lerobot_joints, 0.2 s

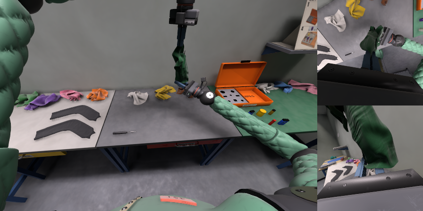R joints 24 56 -34 124 126 -2 -65, 726 -184 1076, 63 75 20, 76 -65 -1, 21. L joints 118 12 -95 89 117 -92 41, 706 -166 1299, 0 0 -100, -57 -82 0, 3. Torso joints 678. Base. Head -5 44. Camera 145 -12 1441, 71 -6 -70, -9 -100 0
{"right_j1.pos": 24.4, "right_j2.pos": 55.6, "right_j3.pos": -33.9, "right_j4.pos": 123.8, "right_j5.pos": 126.1, "right_j6.pos": -2.4, "right_j7.pos": -64.7, "right_grip.pos": 20, "left_j1.pos": 118.4, "left_j2.pos": 11.7, "left_j3.pos": -94.9, "left_j4.pos": 88.8, "left_j5.pos": 117.4, "left_j6.pos": -91.6, "left_j7.pos": 41.3, "left_grip.pos": 3, "t1.pos": 678.3, "forward.pos": 0.0, "left.pos": 0.0, "turn_left.pos": 0.0, "pan.pos": -5.0, "tilt.pos": 43.9}

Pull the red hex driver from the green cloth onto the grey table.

{"right_j1.pos": 25.3, "right_j2.pos": 56.1, "right_j3.pos": -34.5, "right_j4.pos": 124.0, "right_j5.pos": 126.2, "right_j6.pos": -1.9, "right_j7.pos": -64.2, "right_grip.pos": 20, "left_j1.pos": 118.5, "left_j2.pos": 11.7, "left_j3.pos": -94.9, "left_j4.pos": 88.8, "left_j5.pos": 117.4, "left_j6.pos": -91.6, "left_j7.pos": 41.3, "left_grip.pos": 2, "t1.pos": 678.4, "forward.pos": 0.0, "left.pos": 0.0, "turn_left.pos": 0.0, "pan.pos": -5.0, "tilt.pos": 43.9}
